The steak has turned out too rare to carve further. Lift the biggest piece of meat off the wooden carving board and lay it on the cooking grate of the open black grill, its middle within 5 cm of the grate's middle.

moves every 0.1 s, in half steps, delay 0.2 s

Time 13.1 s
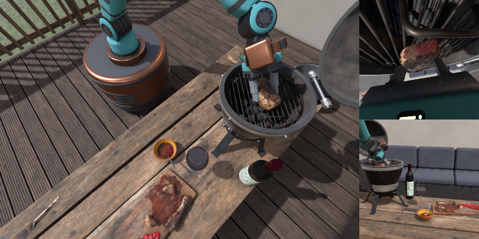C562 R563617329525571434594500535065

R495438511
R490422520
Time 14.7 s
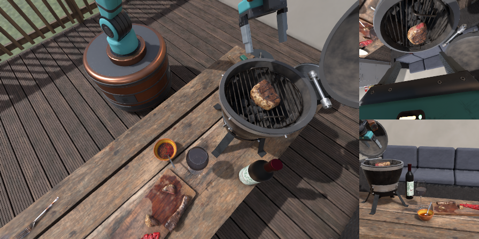C562 R555583351525571434594500535100

hold
hold
hold
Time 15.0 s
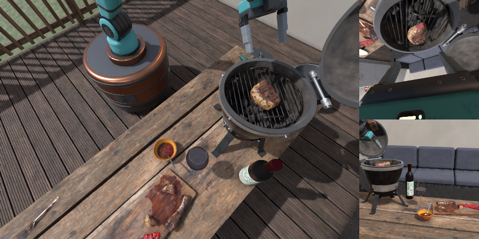C562 R555583350525571434594500535100

hold
hold
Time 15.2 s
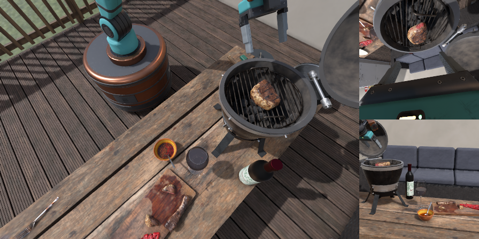C562 R555583350525571434594500535100

hold
hold
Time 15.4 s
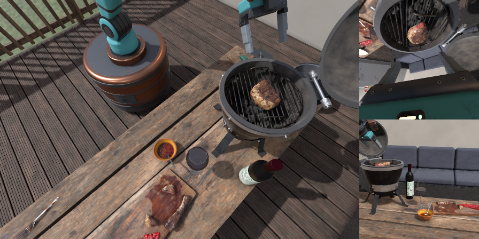C562 R555583350525571434594500535100

hold
hold
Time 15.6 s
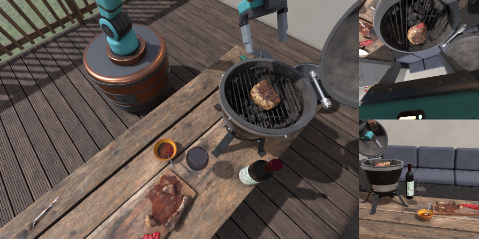C562 R555583350525571434594500535100

done
